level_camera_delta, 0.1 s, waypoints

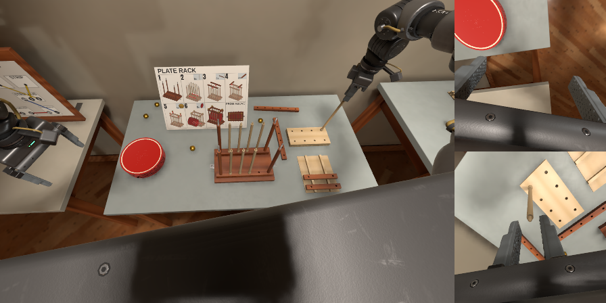R 482 532 548, 0 100 0, -46 0 -89, 26. L -438 440 210, 0 100 0, -33 0 -94, 110. Base. Head -11 61. Camera 1573, 0 88 48, 100 0 0

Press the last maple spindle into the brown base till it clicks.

R501539500500500500500 L501500501500500500500 B501500500
